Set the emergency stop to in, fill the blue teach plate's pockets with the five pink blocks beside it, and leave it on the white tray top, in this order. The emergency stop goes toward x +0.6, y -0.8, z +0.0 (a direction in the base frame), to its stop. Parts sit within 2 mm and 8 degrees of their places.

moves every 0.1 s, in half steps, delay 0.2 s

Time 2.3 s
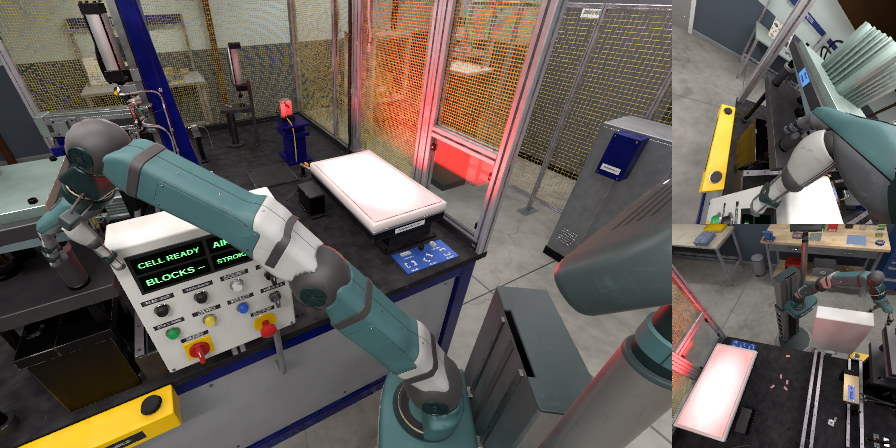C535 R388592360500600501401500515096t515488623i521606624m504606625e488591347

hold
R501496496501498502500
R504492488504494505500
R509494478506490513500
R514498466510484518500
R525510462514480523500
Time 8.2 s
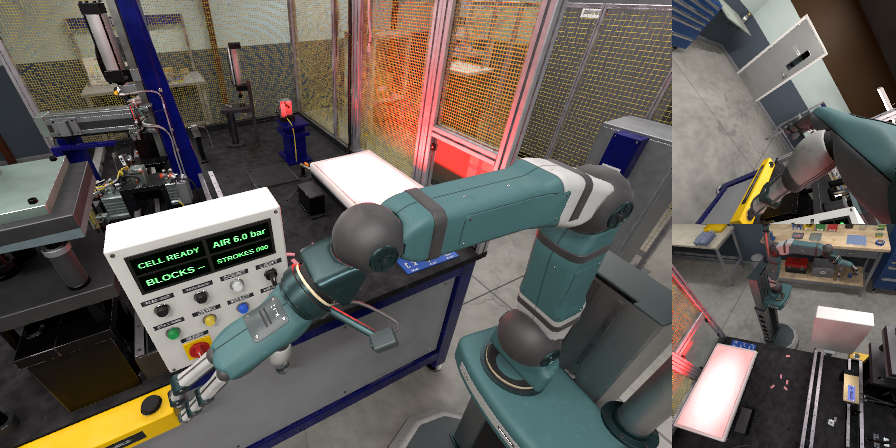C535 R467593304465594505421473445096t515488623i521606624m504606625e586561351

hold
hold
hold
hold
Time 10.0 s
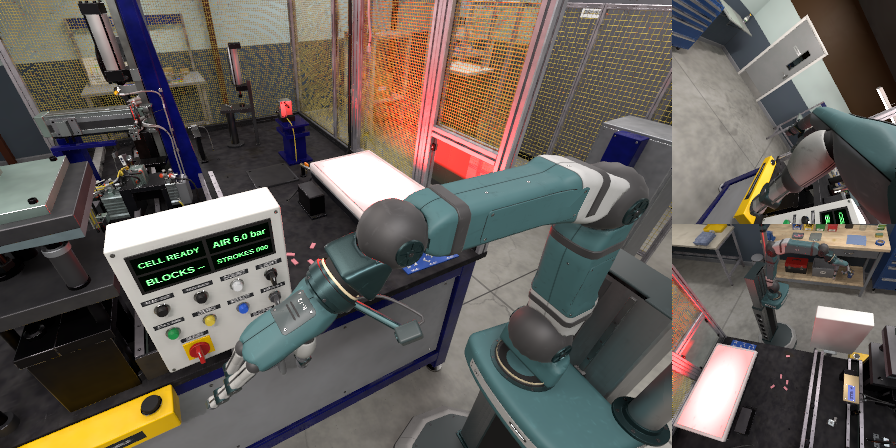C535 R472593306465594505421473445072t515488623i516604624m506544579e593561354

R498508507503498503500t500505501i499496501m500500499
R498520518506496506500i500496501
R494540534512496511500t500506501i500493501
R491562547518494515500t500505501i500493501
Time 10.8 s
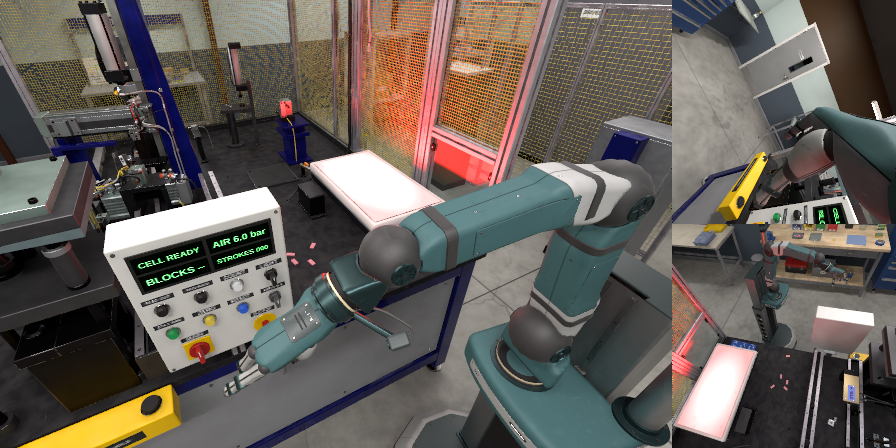C535 R469606316454588515427472438059t515495625i515595626m506543574e597560355

R486588566529496518500t500500499i500496498
R487588568529496518500t500502499i500495493
R487588568529496518500t500503499i500495492
R486588566531496517500t500504500i500496493
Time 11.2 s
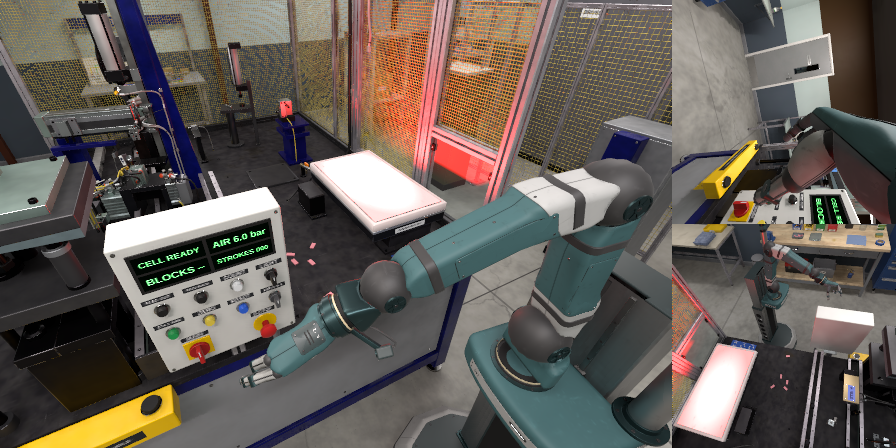C535 R466624330442576529433476429055t515497625i515589624m506543574e596560355

R487590568533498516500t500505500i500496493
R488590565533498516500t500506497i500496493
R488590565533498516500t500505496i501496493
R488590565534500514500t500506492i501496495
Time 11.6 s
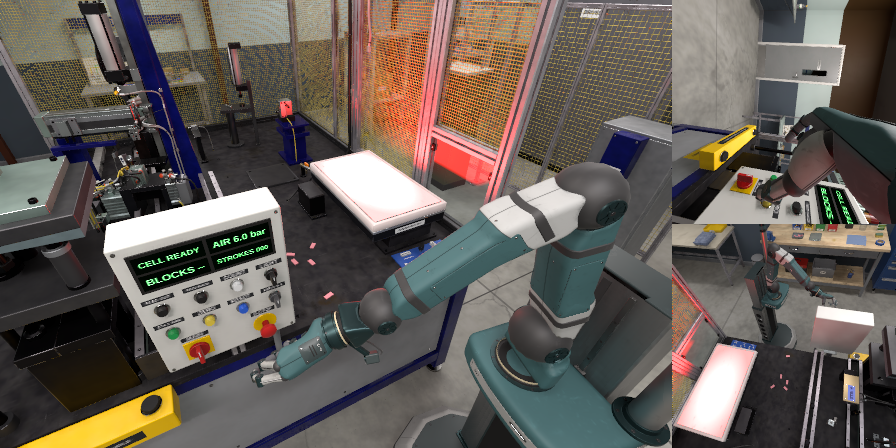C535 R463642344432559543438485423047t515501624i515583615m506543574e586561355

R488588565534500512500t500504493i501496498
R488582563532502512500t499505492i500496499
R487562555524504509500t499504492i500495499
R487538542515504506500t500504493i500495500
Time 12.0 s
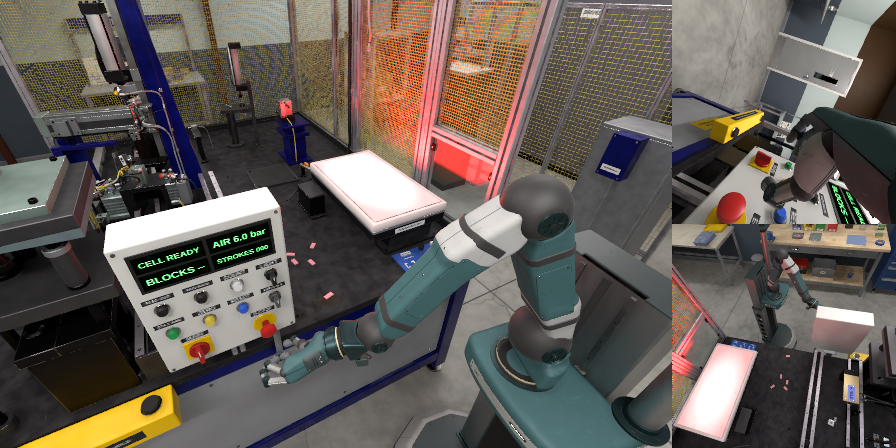C535 R460661358426540555439498420037t516509617i516577608m506543574e568567355

R494518525t501504494i501495500
R498506511503502501500t501504496i500495500
R499500504t501505498i501495500
Rt501505499i501495500
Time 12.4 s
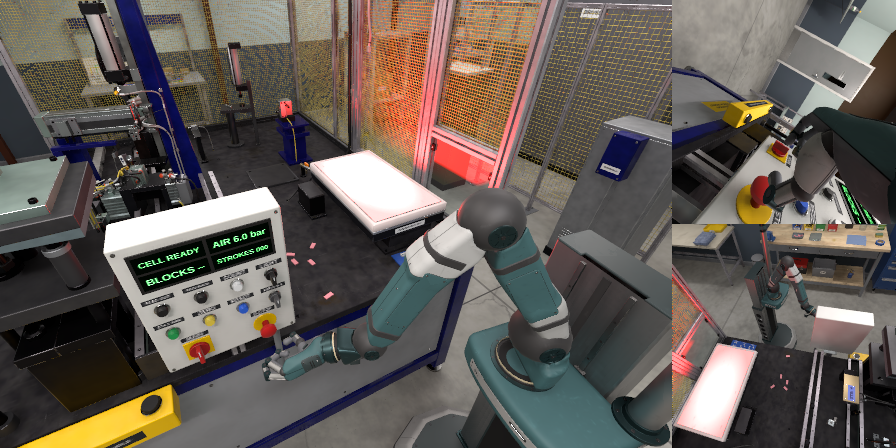C535 R458670367426529561438504422028t515514608i517571608m506543574e556573357

Rt501505500i501495500
Rt500504500i500495500
Rt500503500i500495500
Rt500505500i500495500
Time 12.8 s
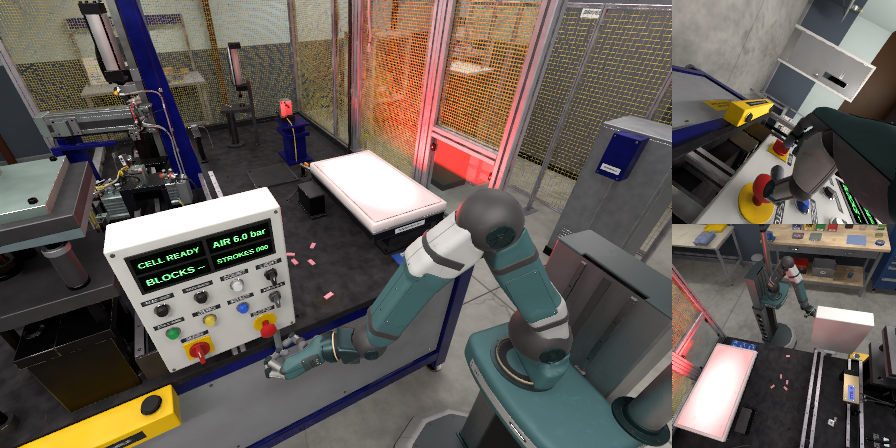C535 R458670367426529561437505422019t517520606i518565608m506543574e556573357

Rt501505500i501495500
Rt501505500i501495500
Rt501505500i501495500
Rt500505500i500495500
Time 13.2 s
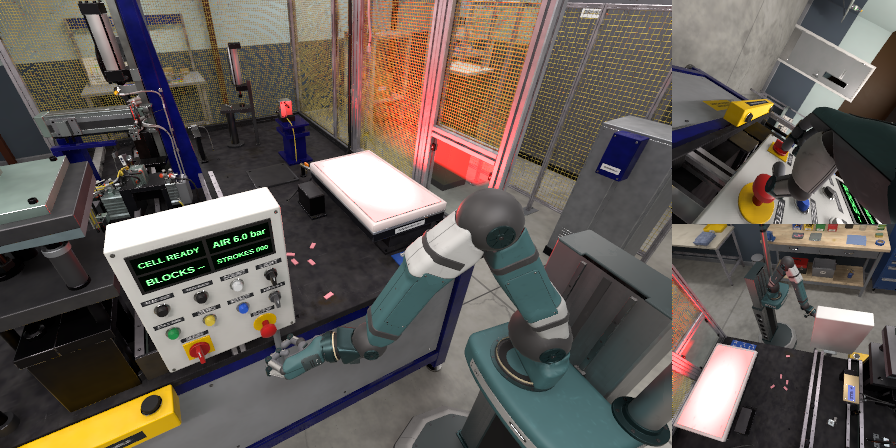C535 R458670367426529561437505422011t517526607i518560608m506543574e556573357

Rt500505500i500495500
Rt500505500i500496500
Rt500505500
R499500503t500504500
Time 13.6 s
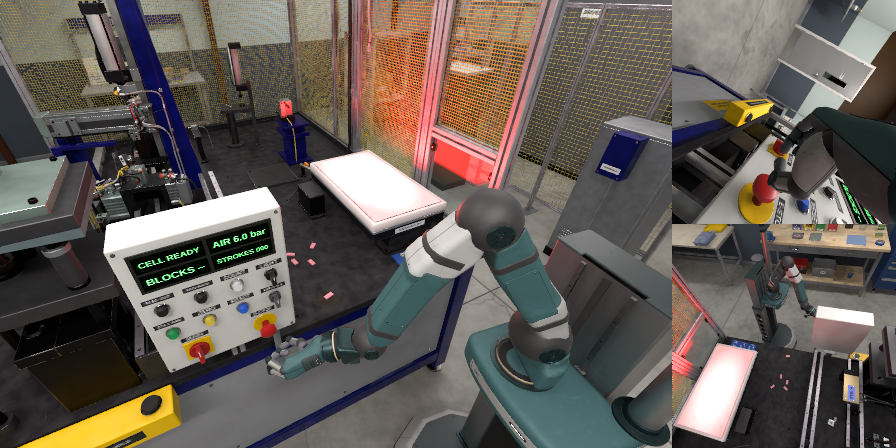C535 R458670367426529561437505422002t517531607i519554608m506543574e556573357

R491496516500502500500t500504500
R483492531500506500500t500504500
R478490541500508500500t500505500
R479490543500508500500t500505499
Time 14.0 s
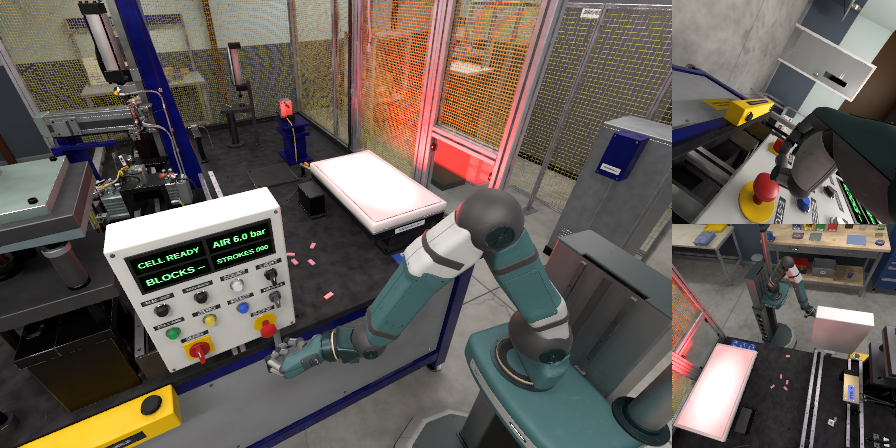C535 R457670368427529562437505423000t517537607i519552608m506543574e556573358

R482494536500506500500t501502498i501497498
R486498528500506500500t501502498m500500497
R489500523500504500500
R488500521500504500500t500504498i501493496m500500497
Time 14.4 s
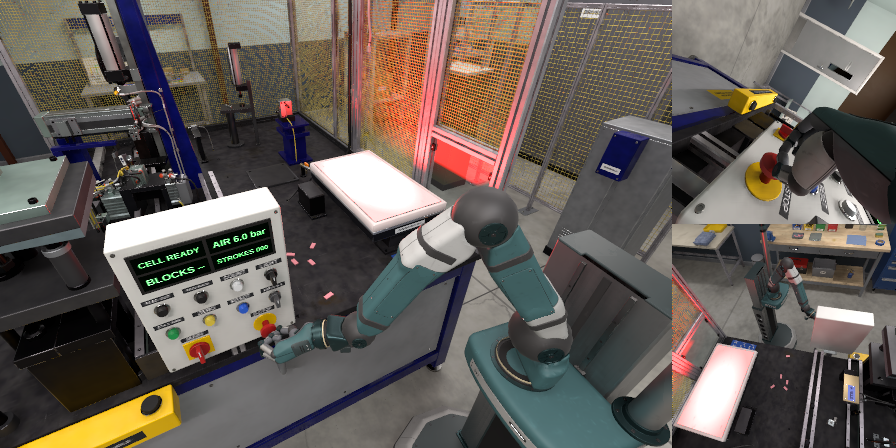C535 R453668377430529566433505426000t517540607i519552608m506543574e555574360

R487500519t501510495i502486492m500500497
R487500517t502514491i504481488m500500497
R486500515i504481489m500500497
R489504506t501512492i503485491m500500497
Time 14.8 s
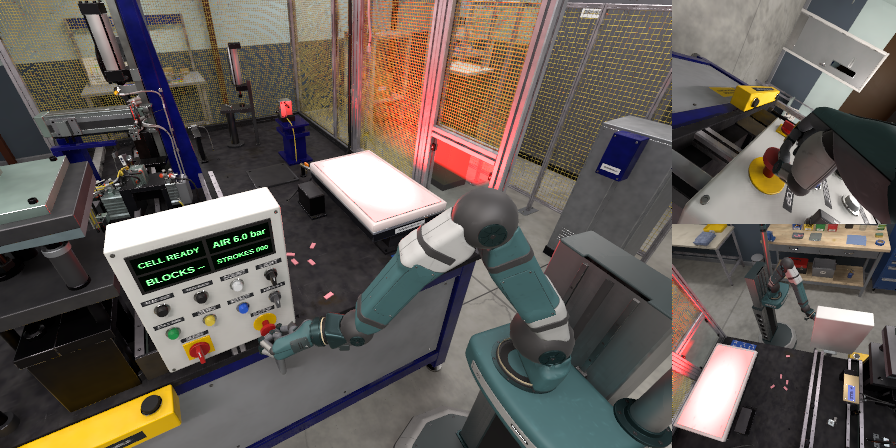C535 R453668378431529567431505428000t518543603i519554606m506544570e555574361

R494502502t501509494i503487493
R507504496497498499500t500500498i501498497m500500501
R528508495492500496500t499487502i499513501m500500505
R554514503483506493500t498479503i497522502m500500504
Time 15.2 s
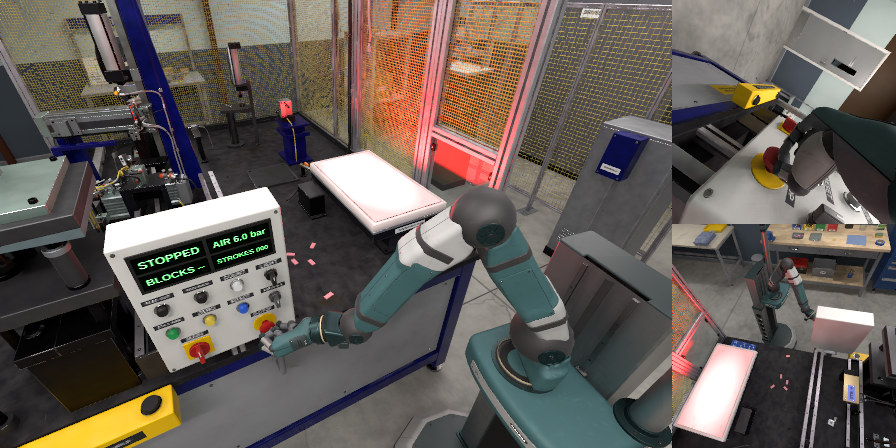C535 R452668380432528568431505428000t518543604i519552606m506544567e555574362

R576516519478514491500
R582520537475520489500t499488502m500500504
R579524553473524490500t500495500
R574524562474526492500
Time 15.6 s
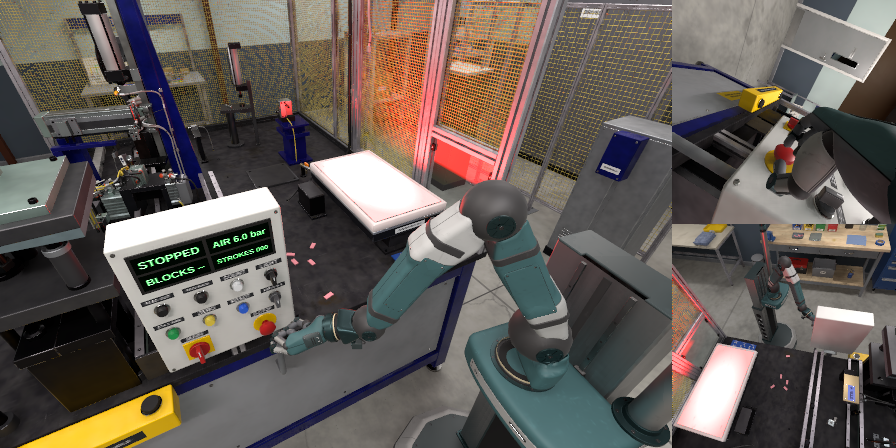C535 R463671382437538567427501432017t517525607i517571608m506544571e560571362

R572522564476528491500t500500499
R569524567477530493500i500499500
R566522570477532495500
R564522571478532497500
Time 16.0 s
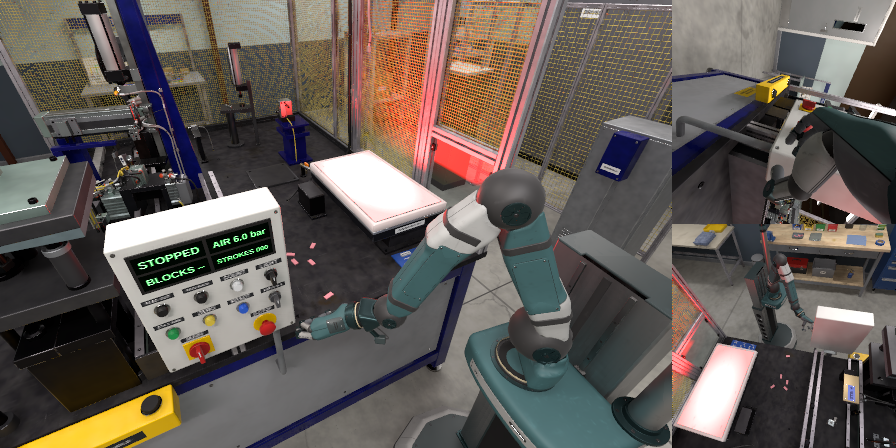C535 R480677394453555569416494446024t517520607i516574608m506543574e567568365

R564522571480532496500
R562522570480532498500
R559522569481532500500
R557522569481532500500
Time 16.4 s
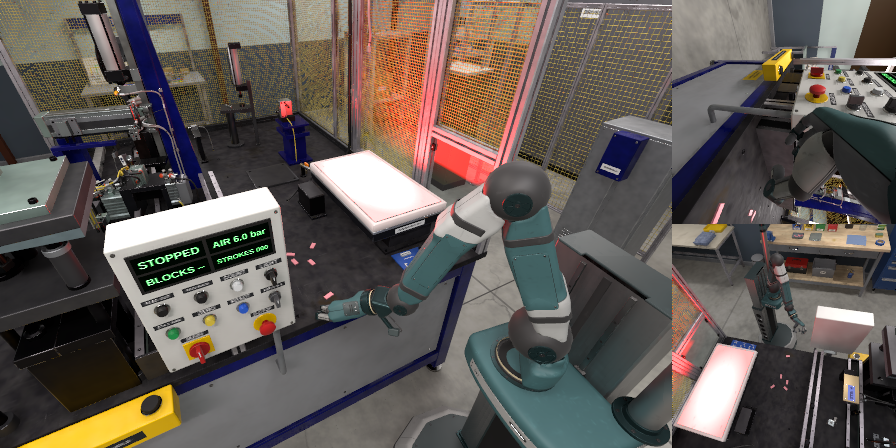C535 R494682407470568567406489468023t516521606i516573608m506543574e571567369

R558522571481534500500
R557520569484534501500
R557520569484534501500
R557520569484534501500
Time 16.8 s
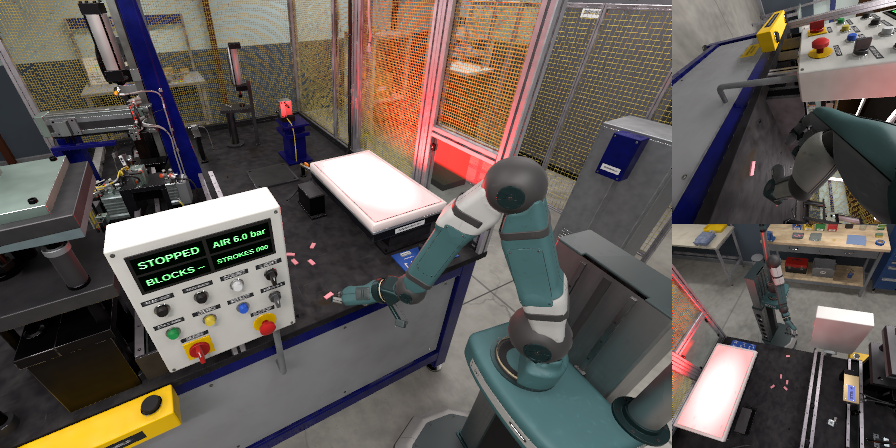C535 R506687421485577562401486494023t516521606i516573608m506543574e572567375

R557520567484534503500
R556520565484534503500
R557518567484534503500
R557516567484534503500
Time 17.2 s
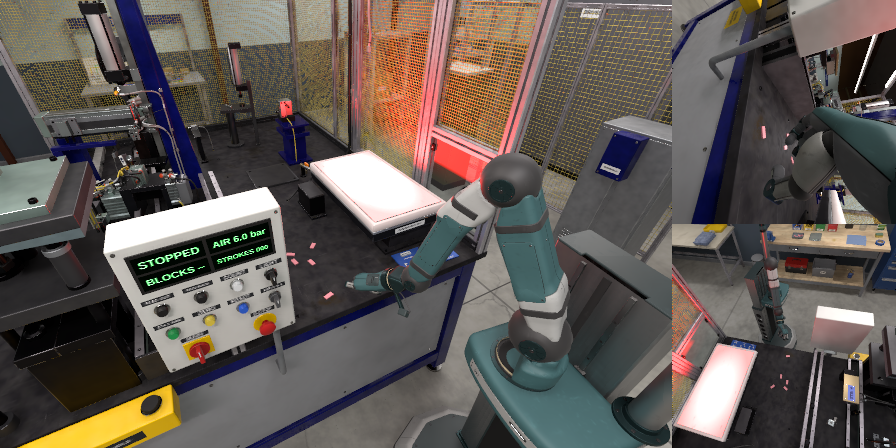C535 R518692434498585553403485520023t516521606i516573608m506543574e574568381

R558518565484534503500
R558518565485534505500
R558516565485534505500
R558516565485534505500
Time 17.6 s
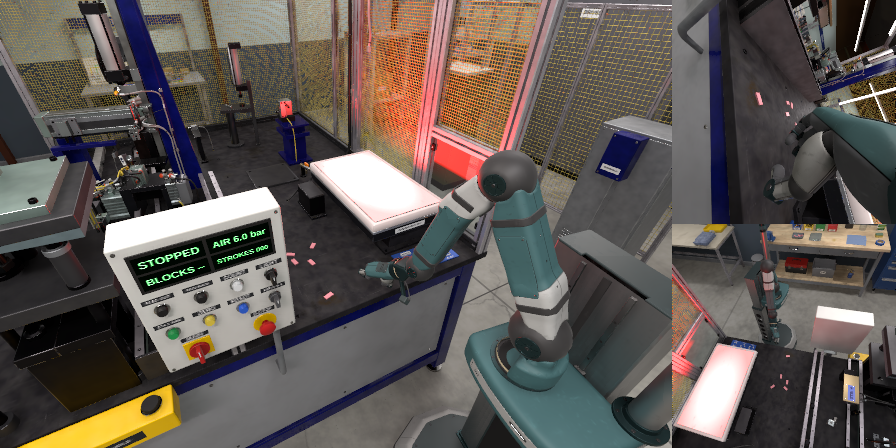C535 R530696447507591541412486545023t516521606i516573608m506543574e576570388

R560516564485534505500
R560518564485532505500
R560516564485532507500
R561518562485534507500
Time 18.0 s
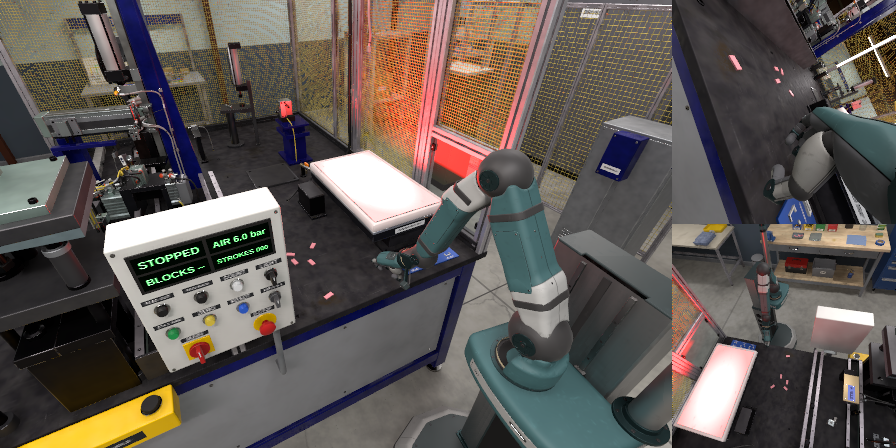C535 R542700460511595527427489567023t516521606i516573608m506543574e579573395

R561518562485532507500
R560518558485530507500
R553516552487528506500
R541514541491522505500
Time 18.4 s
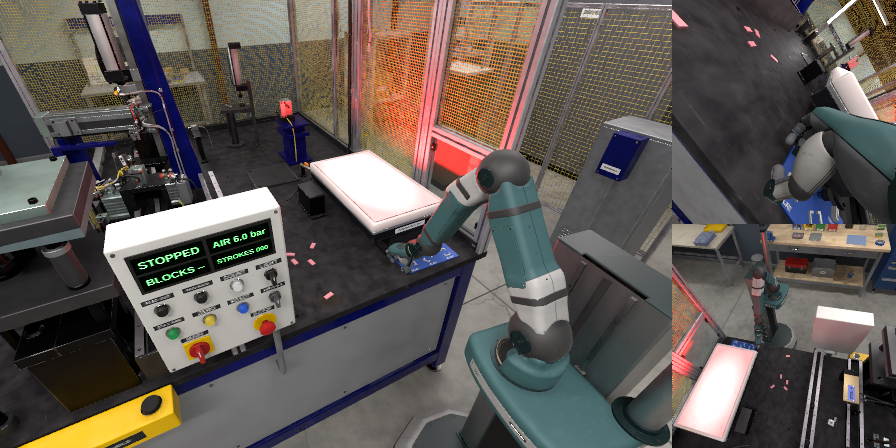C535 R554704473511598513446495584023t516521606i516573608m506543574e582577403

R528512526494514502500
R515506512498506501500
hold
hold
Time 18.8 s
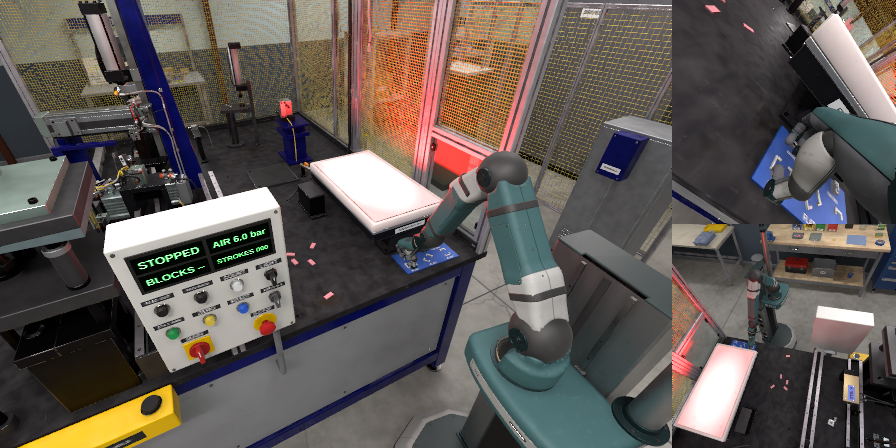C535 R562707481509600504460500592023t516521606i516573608m506543574e585580409

hold
R506512506
R510524511501498497500
R510528509
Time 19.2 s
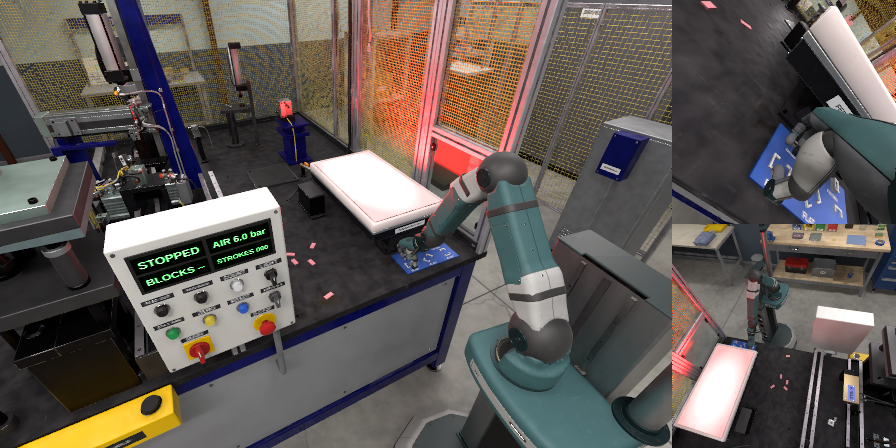C535 R563708482509600504461500592023t516521606i516573608m506543574e586580409

R506524504
R502514499500500500500
hold
hold
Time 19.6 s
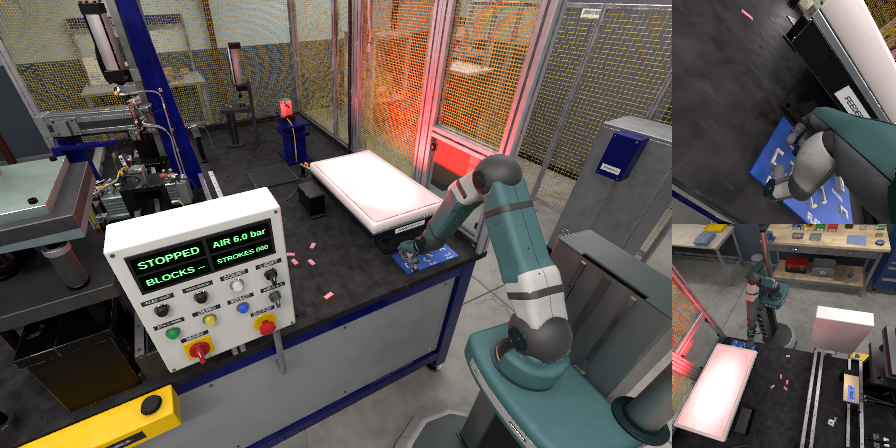C535 R564713483510599504460500592023t516521606i516573608m506543574e585584413

hold
Rt501505500i501494499
hold
Ri501495500
Rt500502500i500495500
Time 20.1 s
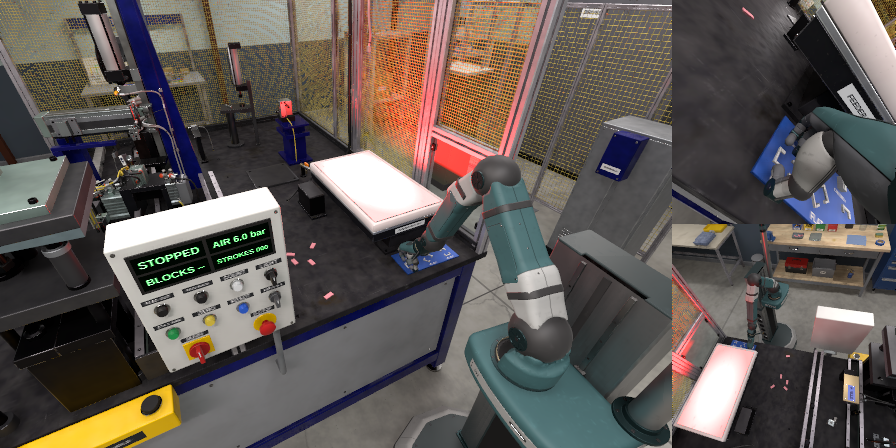C535 R564713483510599504460500592019t517523606i517570608m506543574e585584414

Ri500495500
Rt500502500i500495500
Rt501503500i501495500
Rt501504500i501495500
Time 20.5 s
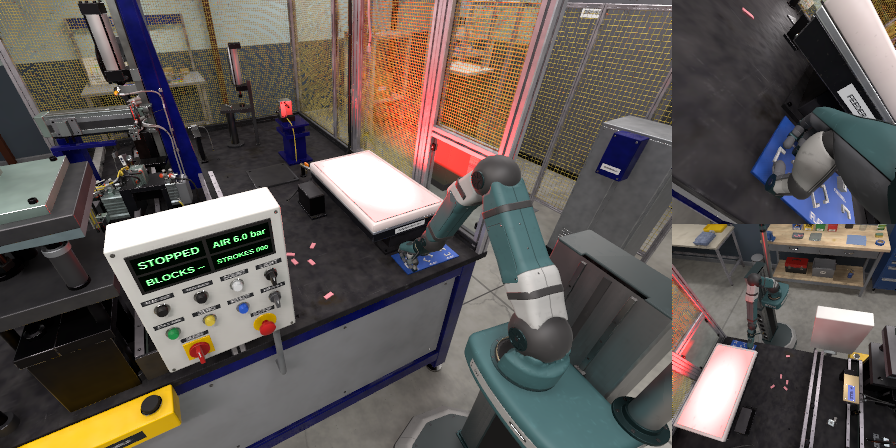C535 R564713483510599504460500592013t517526606i518564608m506543574e585584414

Rt500499500i500497500
Rt500502499i500497498m500500499
Rt500505498i501495497m500500497
R500502500t500507497i501494496
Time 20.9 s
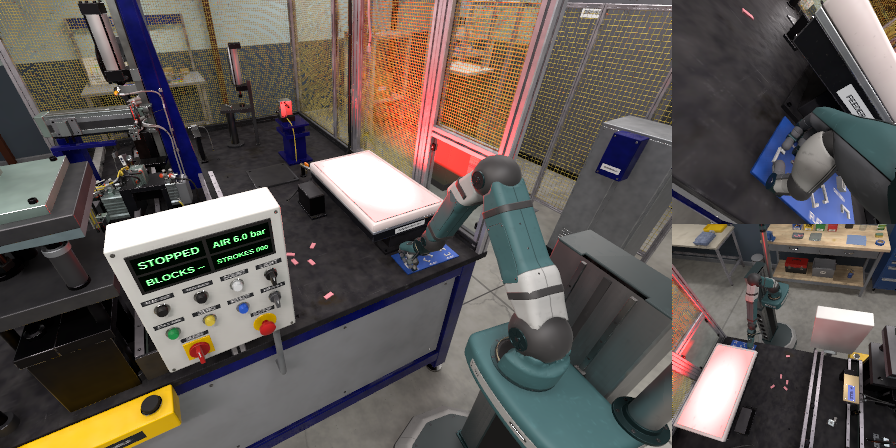C535 R564713483510599504460500592011t517527607i518561609m506543574e585584414

Rm500500497
Rt501505499i501494498m500500497
Rm500500497
Rt501504500i501496500m500500497
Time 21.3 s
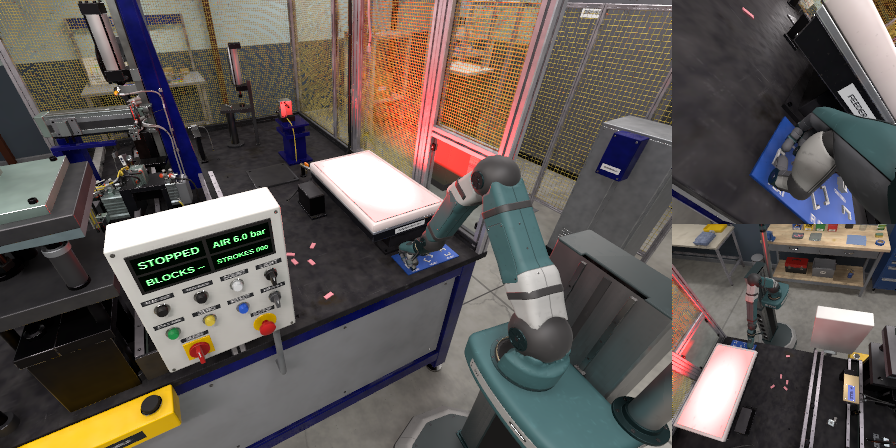C535 R564714483510599504460500592001t517533604i519556605m506543571e585584414

Rt500502502i500499503m500500505
Rt499502502i499499503
Rt499503502i499499502
Rt500504501
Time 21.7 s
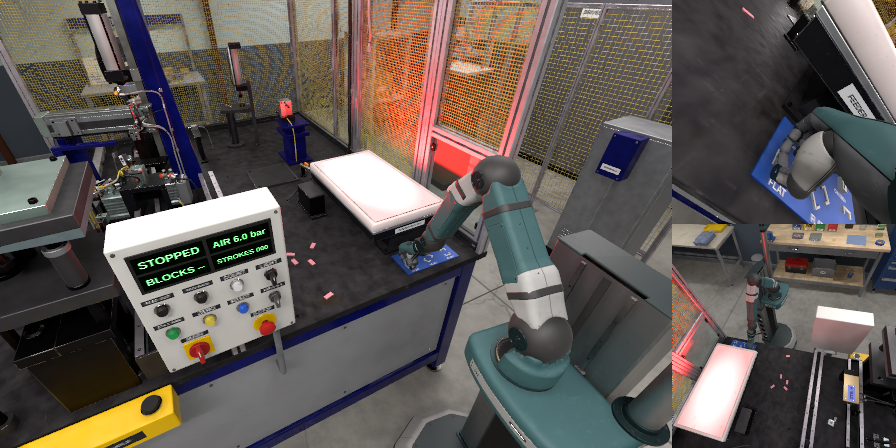C535 R564713483510599504460500592000t518537605i520552606m506543571e585584414

R500500500t500504500i500499501
Rt500500499i500500501
Rt500503498i500497499m500500499
Rt501506496i501495497m500500497
Rt501508496i501493496
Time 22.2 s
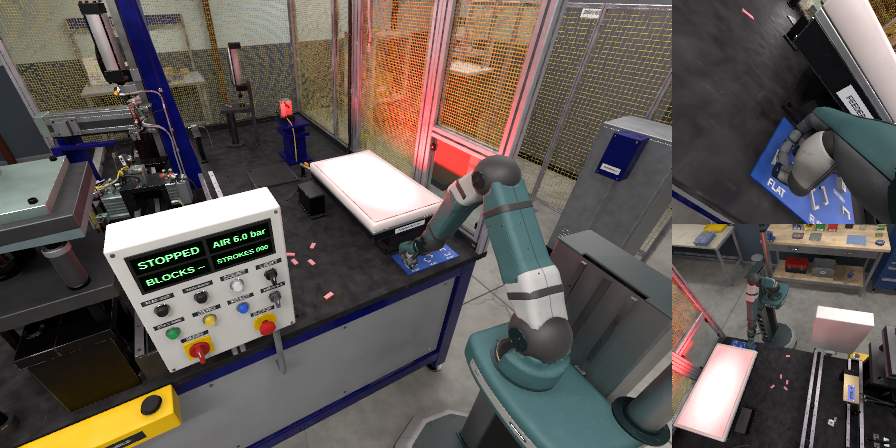C535 R564713483510599504460500592000t517539606i519552608m507543574e585584414

Rt501505498i501496498m500500497
R502502499t500501500i500499500m500500497
R502504499m500500497
Rt500501499m500500497
Ri501500500m500501498
Rt501504498i501497499
R501504497t501507496i501495497m500501499
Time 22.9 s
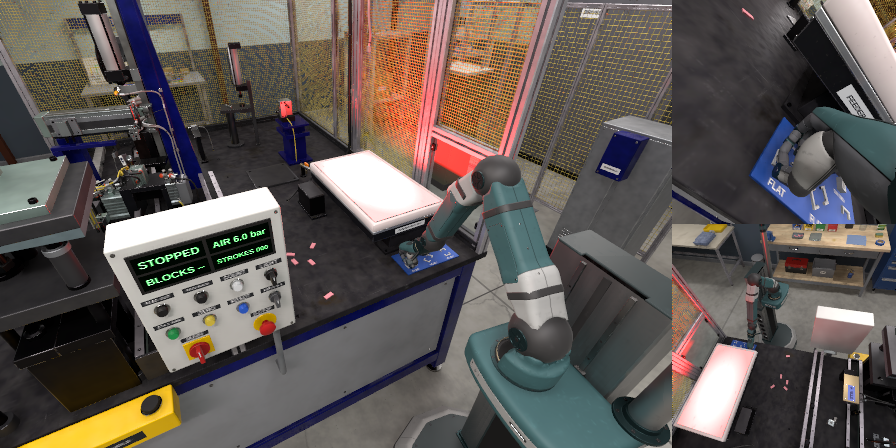C535 R564713483510599505460500592000t517540606i519551607m507543568e585584414

R499504496m500500498
R491504492t501507497i500494497m500500497
R480504486499500503500
R468504479498502507500m500501498
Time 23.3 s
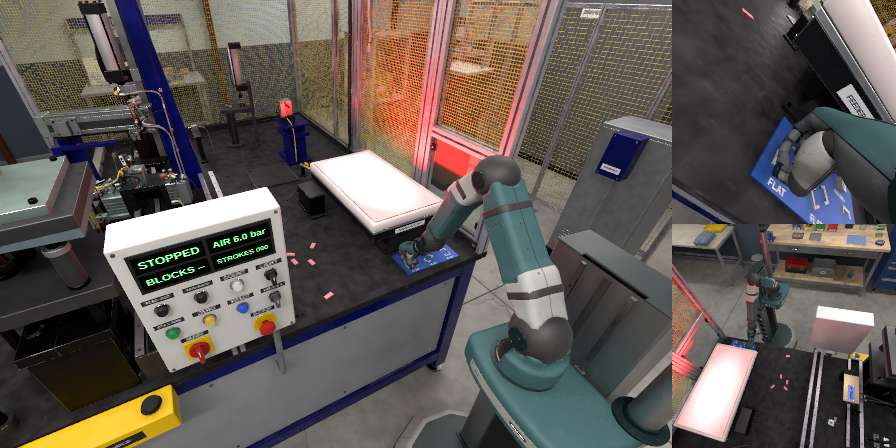C535 R564713483510599505460500592000t517540605i520551607m507544566e585584414

R457502474497502510500
R449500473495502510500t501502499i501498499m500501498
R444500472494504513500t501501499i501499499m499500500
R443500475494506513500t501500499m500499502
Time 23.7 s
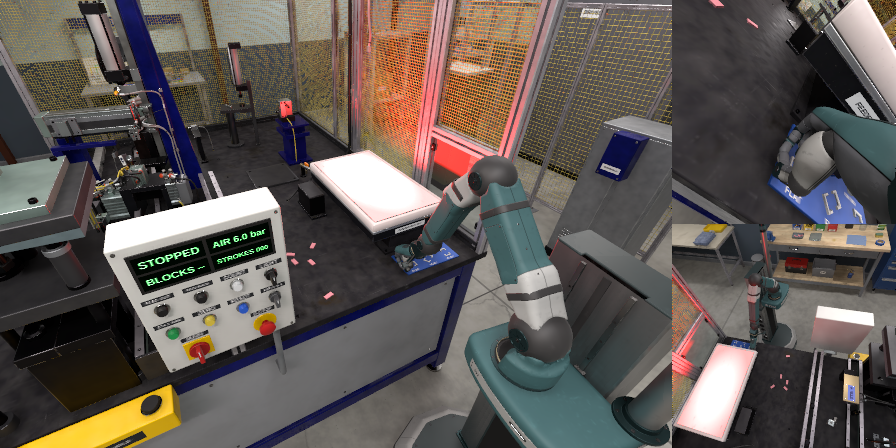C535 R558714479506600503461500592000t517541606i519551607m507545563e582584413

R445500481496506512500i500499499m500499504
R455500486496506512500m500499504
R467500490
R482500496499502504500
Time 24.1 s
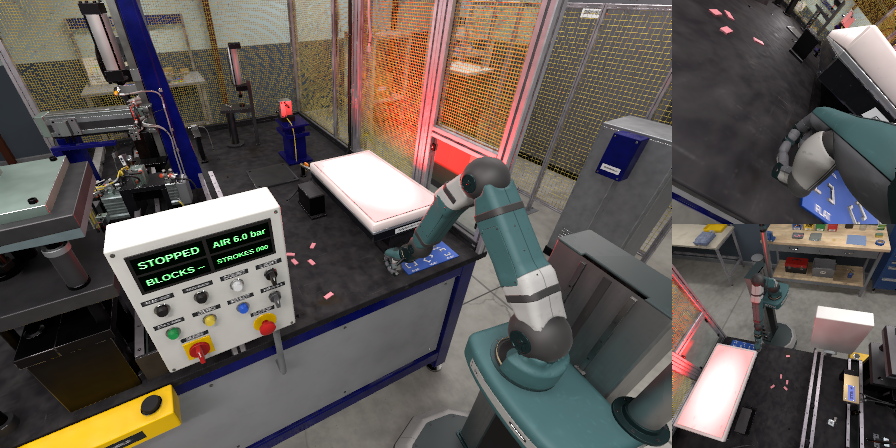C535 R546714474497600499464500593000t518539606i520551607m507544565e578584411

R493500498i500499500m500500501
hold
hold
R510490505504500499500
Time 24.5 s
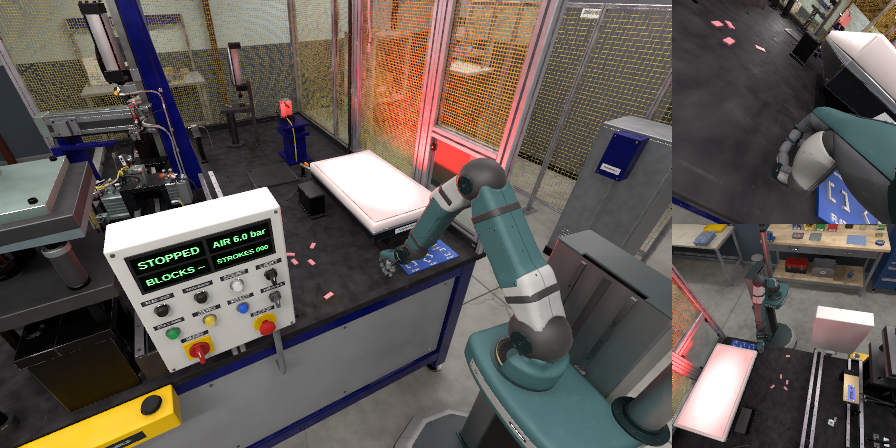C535 R542714473493600498466500594000t518539606i520551607m506544567e576584410

R525482511508498497500t500497500i500505500m500500502
R549482515515496493500t499488501i498515501m500499504
R570488519520494489500t498485500i497520500m500499504
R577486529511494483500t499486501i497516500m500500505
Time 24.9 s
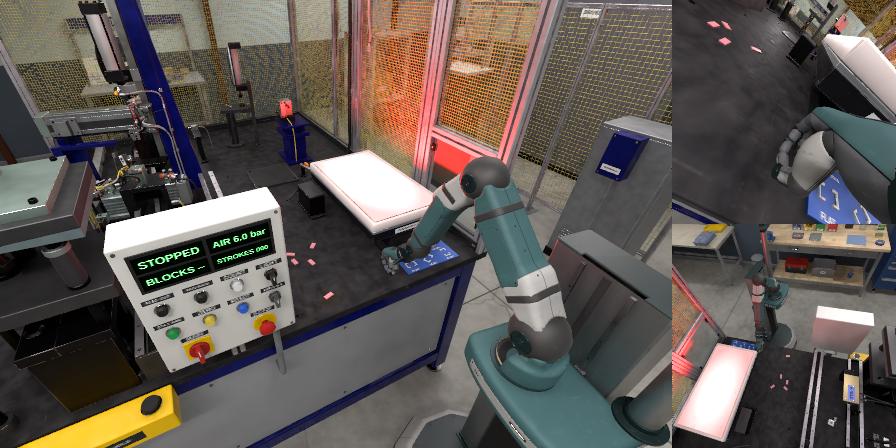C535 R545712474495600502466496594000t518538606i519554607m506544569e577583410

R575482534499494479500t500490502
R559488531492494482500t501496500
R539496523492496488500
R520500514t500500499
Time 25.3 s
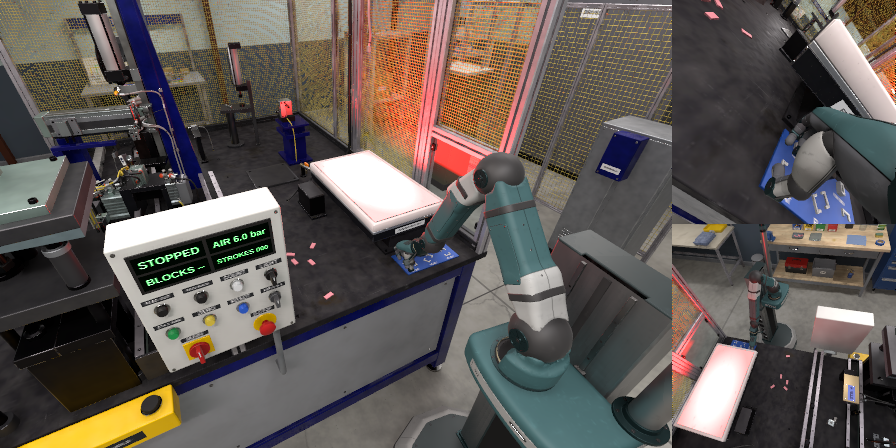C535 R561708481507599507461496592021t516522607i517572608m506543574e584581409

R508500506499500498500
hold
hold
R502514499
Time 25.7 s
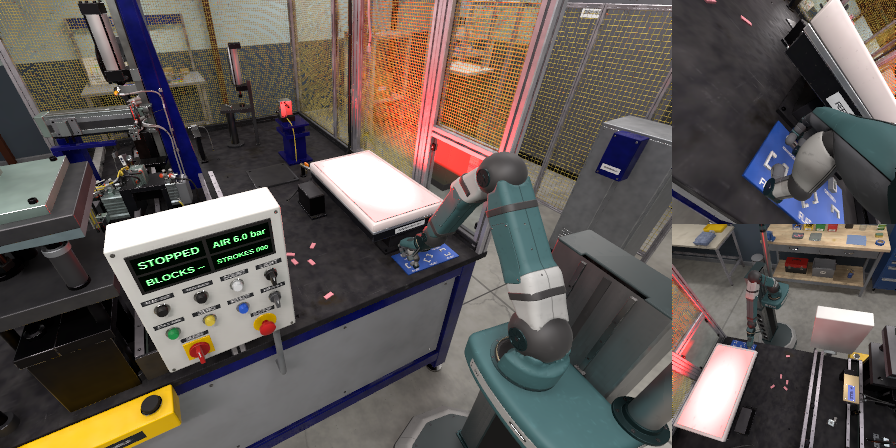C535 R564708483511599505460500591022t517522606i517573608m506544574e586581410

R502528499
R500530500
R500522500
R499512498
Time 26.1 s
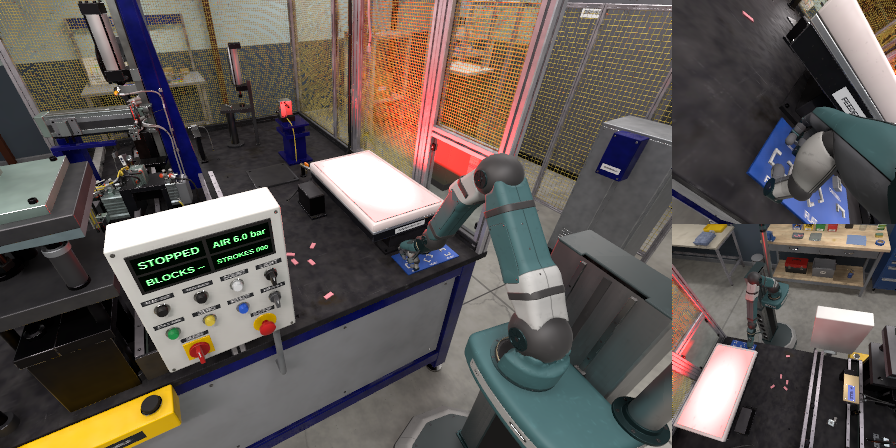C535 R565712483511599505460500591022t517522606i517573608m506544574e586583412

hold
hold
R500504500
R500506500
hold
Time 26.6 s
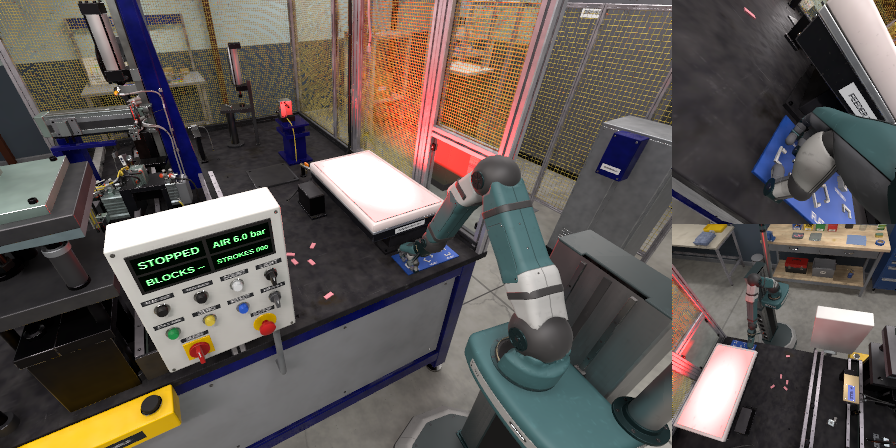C535 R565714483511599505460500592022t517522606i517573607m506544574e585584414

Ri500500501
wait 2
Rt500505500i500496501
R499502498
Ri500496501
Rt500498500i501495500
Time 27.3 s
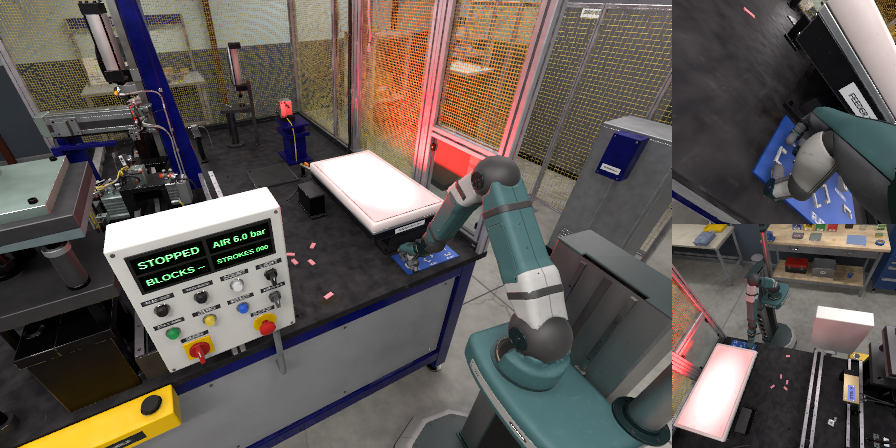C535 R565714483510599505460499592021t517522606i517572607m506544574e585585414

Ri501495500
Ri501495500
Ri500495500
Ri500495500
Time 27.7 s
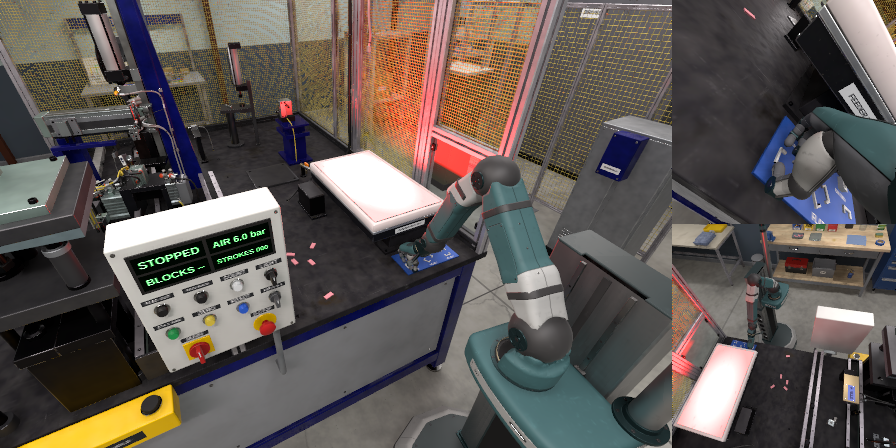C535 R564714483510599505460499592018t517523607i517568608m506544574e585585414

Ri500495500
Ri501495500
hold
Ri501495501
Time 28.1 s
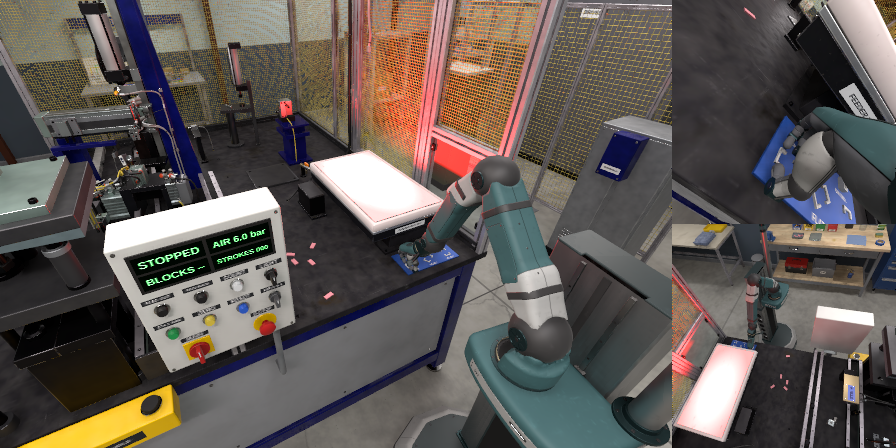C535 R564714483510599505460500592016t517522607i518564607m506544574e585585414

hold
Rt500502499i500499499
Rt500504499i500498498m500500498
Rm500500497
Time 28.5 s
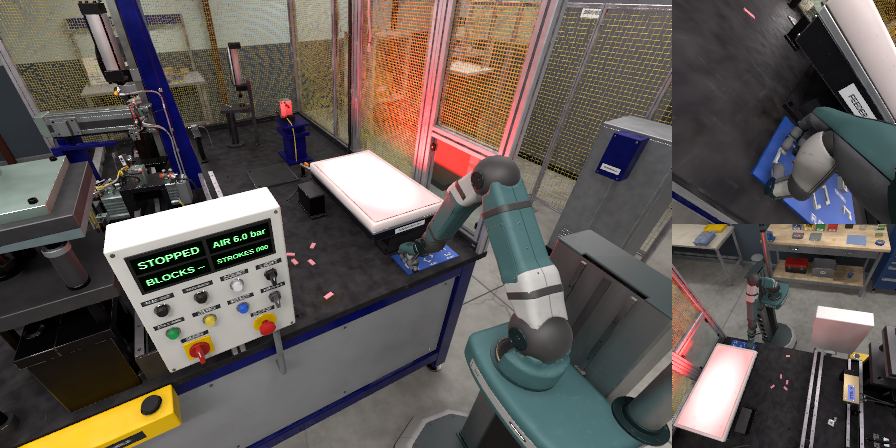C535 R564714483510599505460499592015t517522607i519560608m506544574e585584414

Rt500503500i500496499m500500497
R501502497t501503499m500500497
R491502492t501504499i501494498m500500497
R481504487499500503500i501493497m500500497
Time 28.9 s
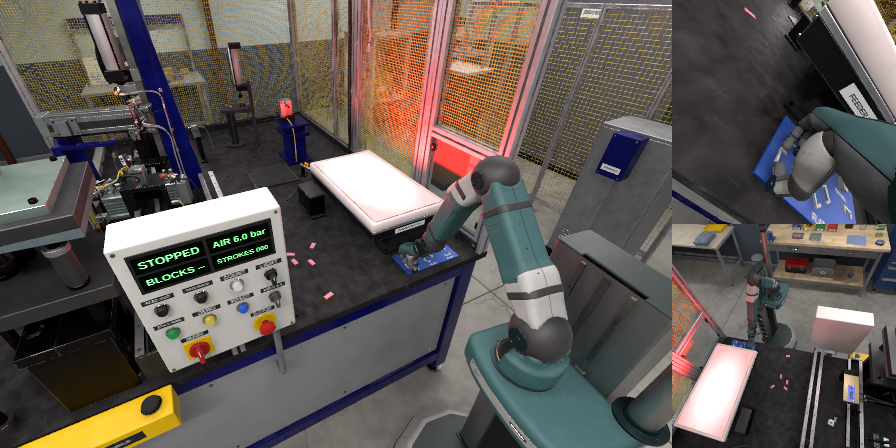C535 R564714483511599505460500591012t516526606i518561608m506544571e585585414

R465504478496502506500t501505498i502492497m500500497
R455504473494504508500
R447502474496504512500t501506498i501493498m500500497
R445500476496506512500t500505499i500495499m500500497
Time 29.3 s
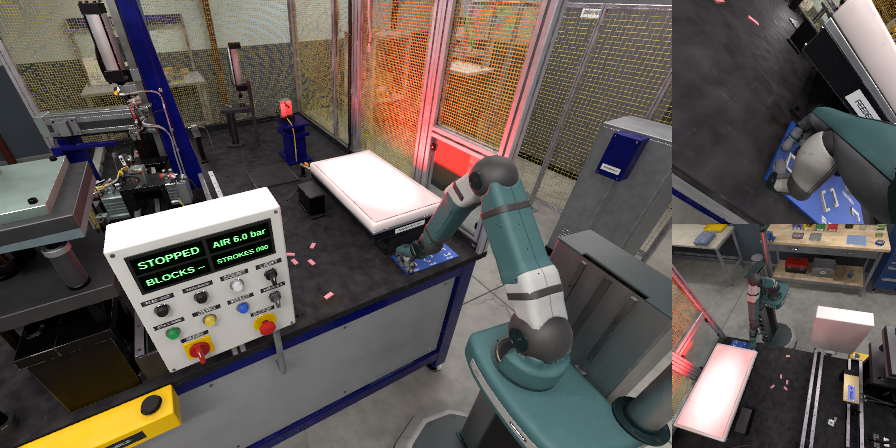C535 R559715479507600503460500592006t517529605i519556606m507544568e584584413

R442500479496506514500t500505499i500496499m500500497
R452500484496506512500t500503502i500499503m500500509
R476500491t500503502
Rt500503502
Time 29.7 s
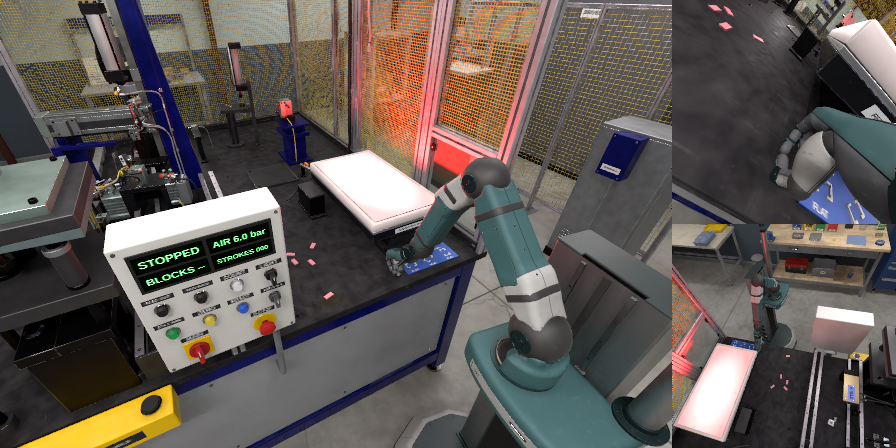C535 R548715475498600500464500593000t518535604i520550605m507544564e579584411

Rt500504501
R500496500t500494500i498512500
R500484500t499482501i497522500
R504472499503500501500t497476505i496524504
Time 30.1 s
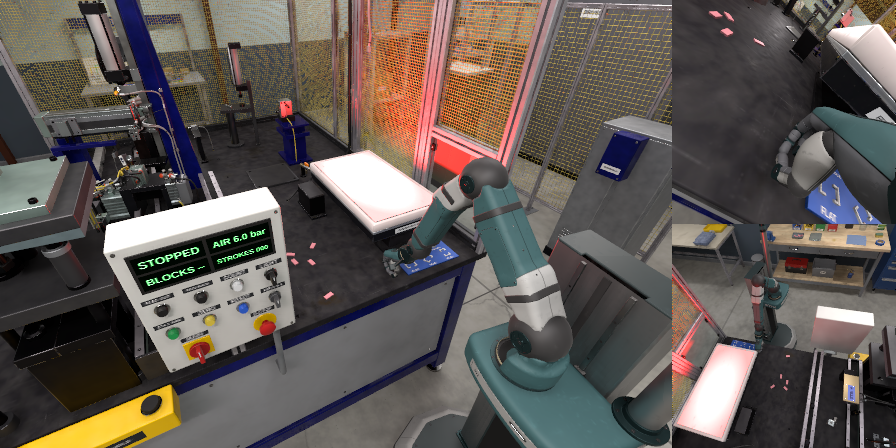C535 R546715474497600499465500594000t518538607i519552608m507544574e577584411

R512468492507502502500i497520504
R519468487512502504500t498489503
R526470489522504507500
R530466494527506510500
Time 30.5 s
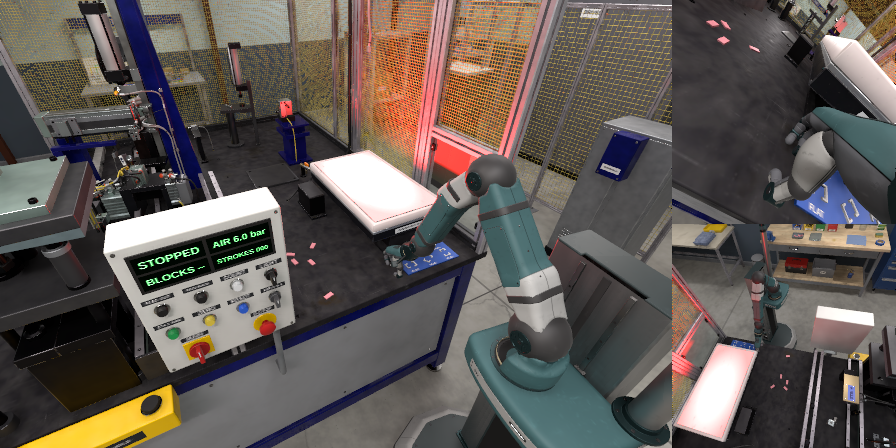C535 R548709473495600502466496594031t515515611i515578612m507544574e579581408

R529452505526506508500t500499499
R525446513521504506500
R523458507514504504500
R520476502510504503500
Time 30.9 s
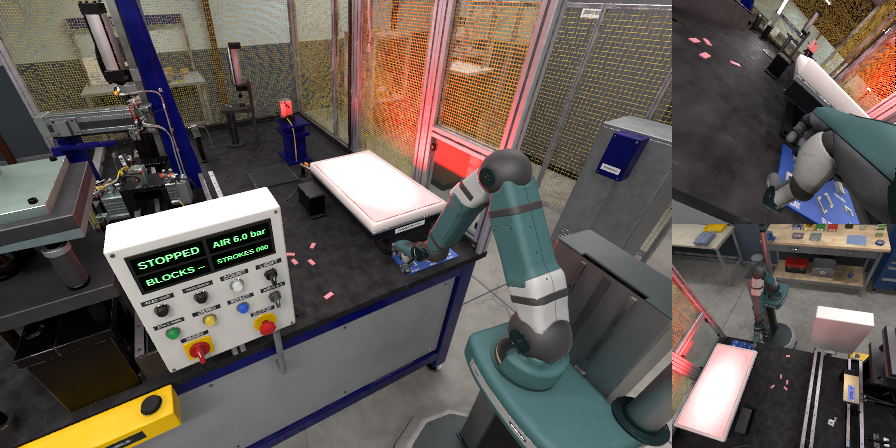C535 R553700474489597521470477593036t515512611i515581612m507544574e583576403

hold
R504498501502500499500
hold
hold
